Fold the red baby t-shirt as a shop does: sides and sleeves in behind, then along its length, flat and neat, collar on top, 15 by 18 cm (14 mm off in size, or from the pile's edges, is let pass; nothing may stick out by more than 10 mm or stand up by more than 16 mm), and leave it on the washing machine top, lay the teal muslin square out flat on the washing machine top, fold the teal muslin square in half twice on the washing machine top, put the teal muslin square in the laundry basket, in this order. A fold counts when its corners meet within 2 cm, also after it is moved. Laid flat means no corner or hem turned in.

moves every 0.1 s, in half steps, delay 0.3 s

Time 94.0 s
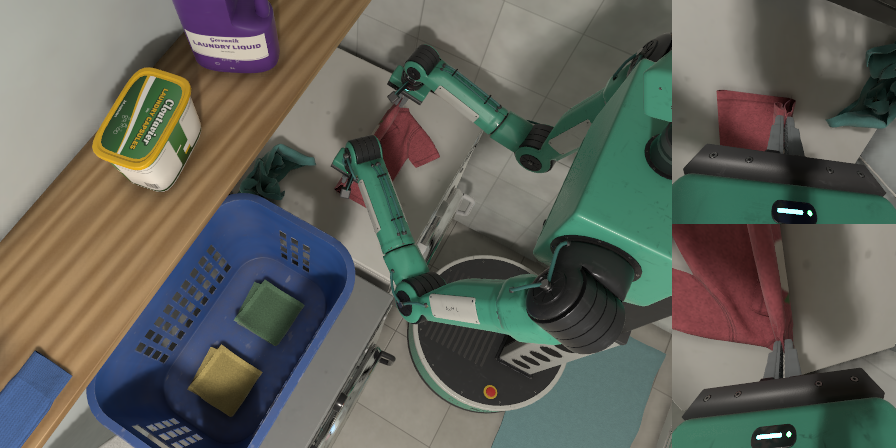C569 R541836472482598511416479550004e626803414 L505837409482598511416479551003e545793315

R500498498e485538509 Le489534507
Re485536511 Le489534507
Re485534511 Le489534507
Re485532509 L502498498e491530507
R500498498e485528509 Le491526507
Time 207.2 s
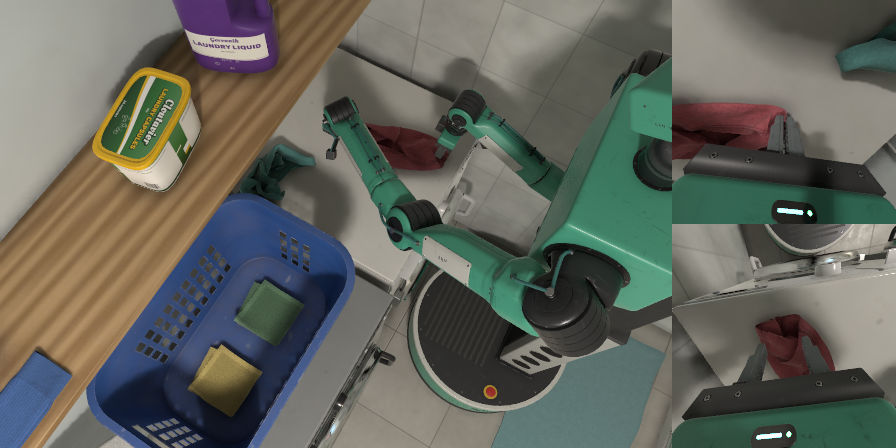C569 R572836434490599507449501414051e651813383 L504846444506598516414497551004e540775352

R500504498
R498510496500500500503
R496516496
R496518496498500500500
R498520498
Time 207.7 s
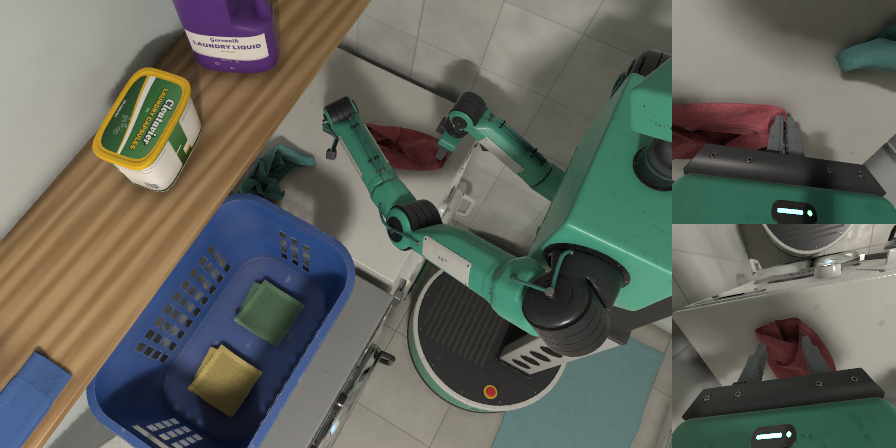C569 R572837434490599507449501414051e652813382 L504846444506598516414497551004e540775352

R498522498500500500496
R500522500
R502520502500500502494
R502520502
R502518504500500500497
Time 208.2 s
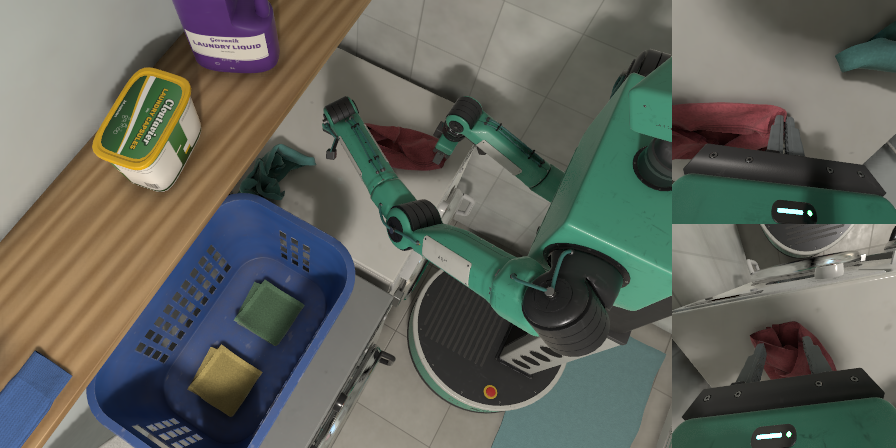C569 R571843433490599506449500414050e652813382 L504846444506598516414497551004e540775352

R504516504
R504512504
R504506502
hold
hold
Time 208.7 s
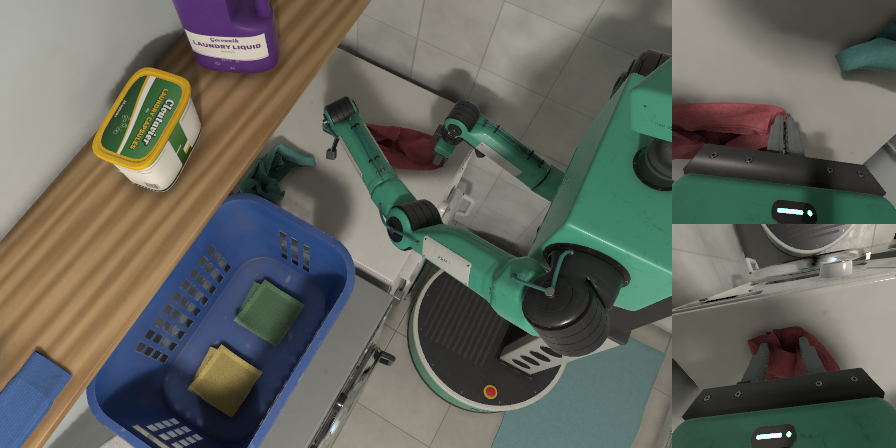C569 R571848435490599506449500414044e654813382 L504846444506598516414497551004e540775352

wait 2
R500500498
R500502498
hold
R502502498
hold
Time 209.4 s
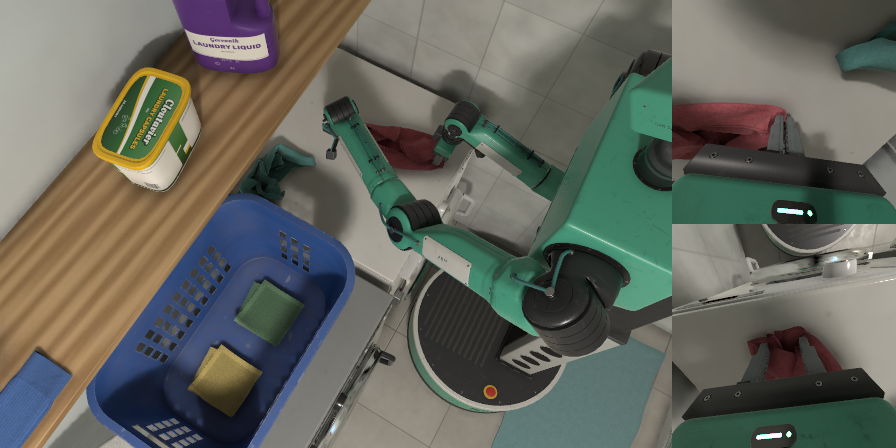C569 R571849435490599506449500414044e654813382 L504846444506598516414497551004e540775352

hold
R500500498
R500502498
R500502498
hold
hold
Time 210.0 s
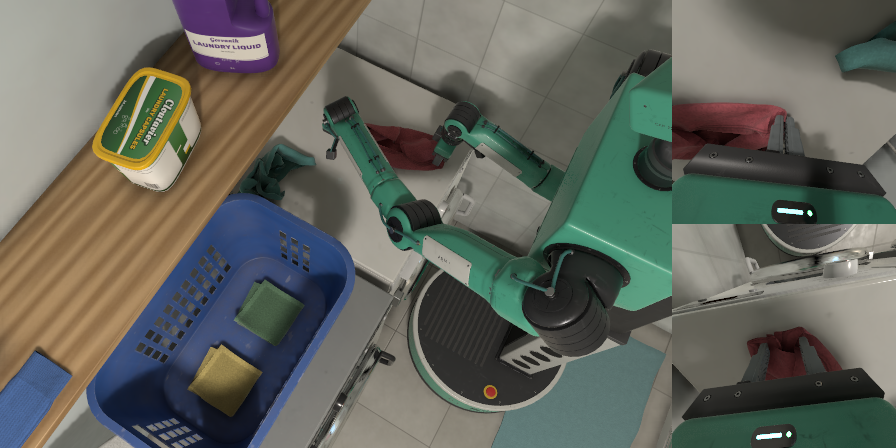C569 R571849435490599506449500414044e654813382 L504846444506598516414497551004e540775352

R500502498
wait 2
R502502498500500500506
R500502498
R498502496500500500511
R499502494
R499502492500500500516
R499502492
R499502494500500500505
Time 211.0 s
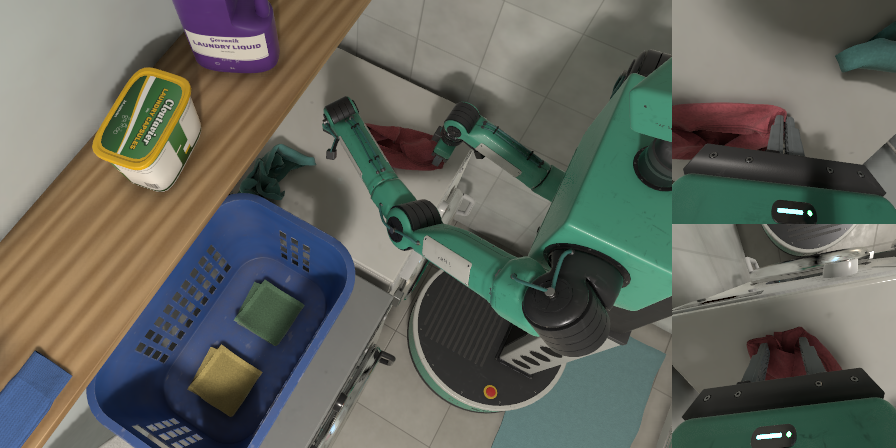C569 R571850435490599506449500414044e654813382 L504846444506598516414497551004e540775352

R499502492
R499502492500500500505
R499502492
R499502494500500500505
R499502492
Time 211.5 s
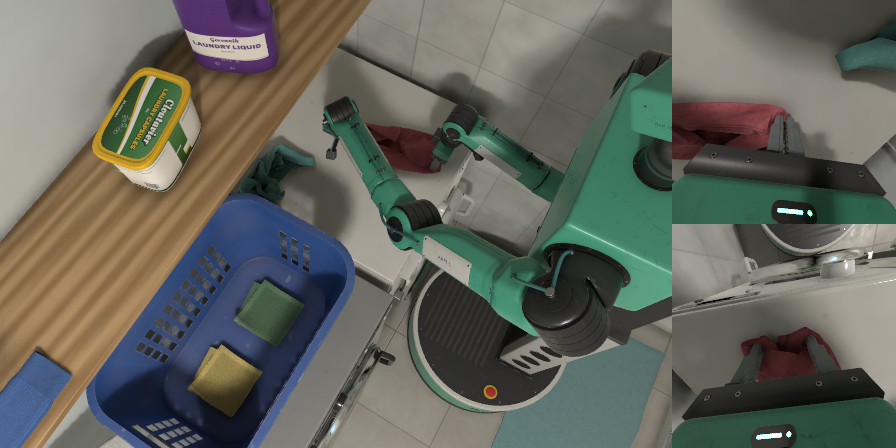C569 R570850433490599506449500414070e654813381 L504846444506598516414497551004e540775352

R499502492500498500505
R499504492
R499502492500500500505
R499502492
R499504492500500500504
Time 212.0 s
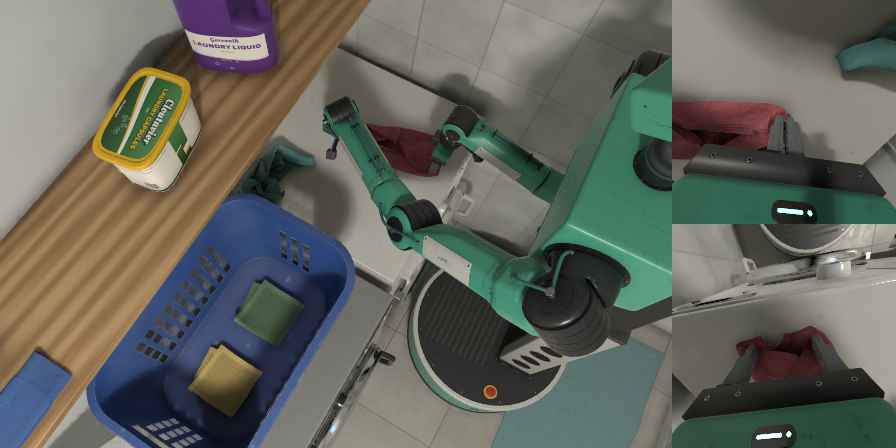C569 R569850432489599506449500414080e654813381 L504846444506598516414497551004e540775352

R499502492
R499502492500500498505
R499504492
R499502492500500500505
R499502492
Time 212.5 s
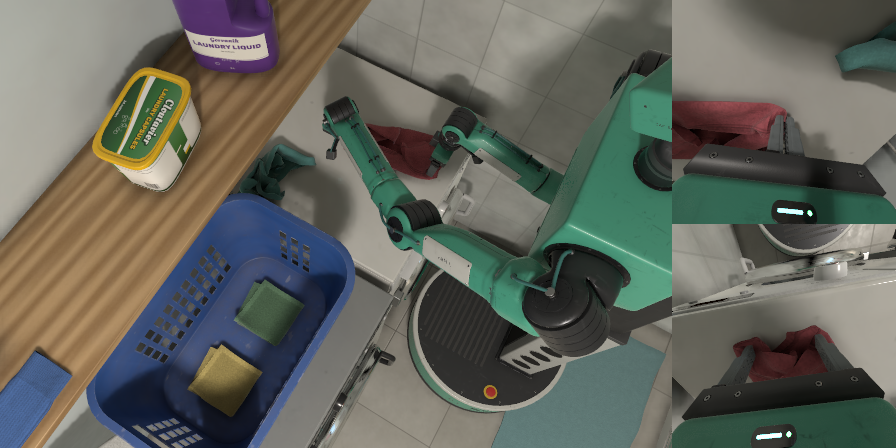C569 R569850431489599506449499414094e653813380 L504846444506598516414497551004e540775352

R499504492502500500505
R499502492
R501502492
R500504494
hold
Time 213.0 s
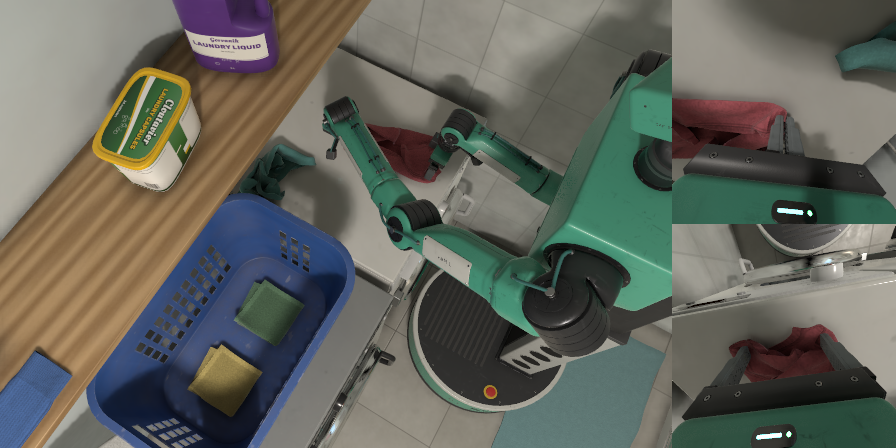C569 R568850430489599506449499414103e653813379 L504846444506598516414497551004e540775352

hold
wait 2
R500496498500500500500
R500488498
R500480498502498498500
R500468498
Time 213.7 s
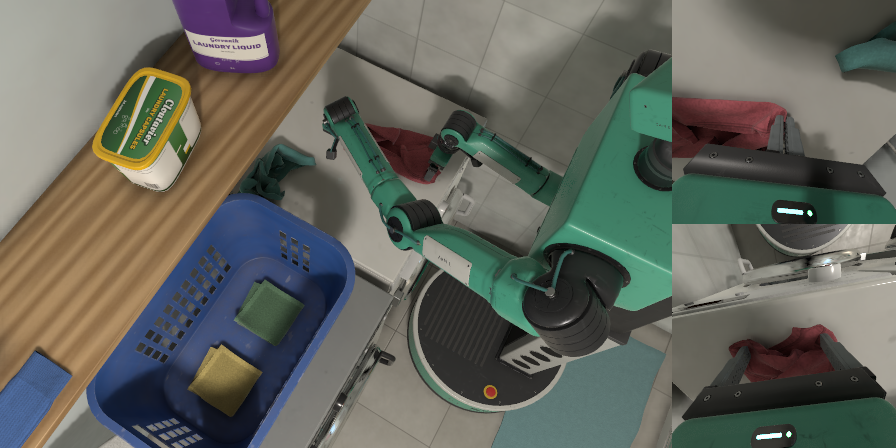C569 R568850429489599506449499414104e653813379 L504846444506598516414497551004e540775352

R498460500
R496456502
R494456505502500500500
R493456507502500502500
R493460509502500502500
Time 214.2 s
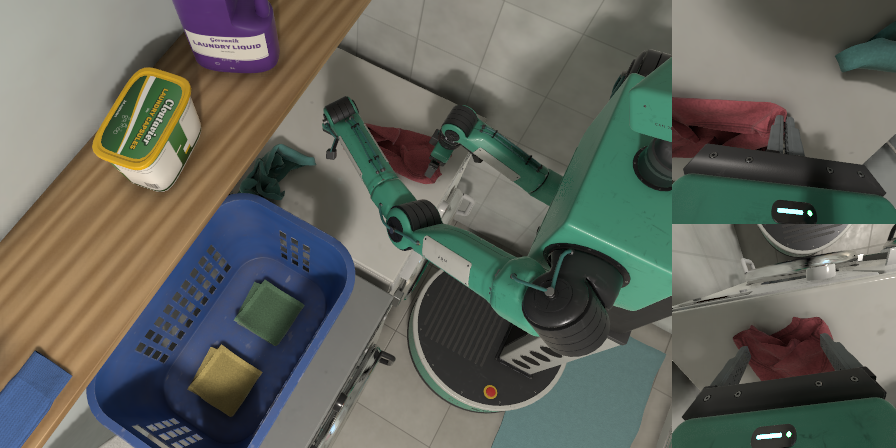C569 R567841430489599506449500414104e651813380 L504846444506598516414497551004e540775352

R493464509502500502500
R495472508502500502500
R498484504
hold
hold
